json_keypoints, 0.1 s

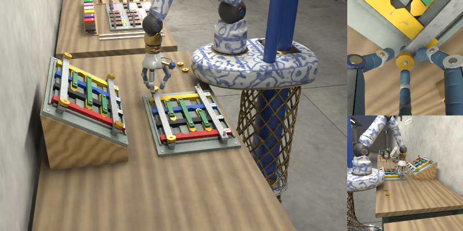R 408 167 58, -1 0 -100, 98 19 -1, 40, tips 0 -28 147, 25 14 146, -24 14 146. Base. Camera 597 1616 784, -15 -85 -51, -98 18 0
{"arm": {"points": [409.0, 167.0, 177.8, 378.6, 161.8, 58.1, 437.5, 173.1, 57.6], "thumb": [0.0, -27.8, 146.5], "index": [24.6, 14.4, 146.4], "middle": [-23.9, 14.0, 146.3]}, "base": [0.0, 0.0, 0.000]}

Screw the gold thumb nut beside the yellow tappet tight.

{"arm": {"points": [409.1, 166.3, 177.5, 385.3, 147.8, 57.6, 430.7, 187.0, 57.5], "thumb": [0.0, -27.5, 146.6], "index": [24.7, 14.2, 146.3], "middle": [-24.0, 14.4, 146.5]}, "base": [0.0, 0.1, 0.000]}
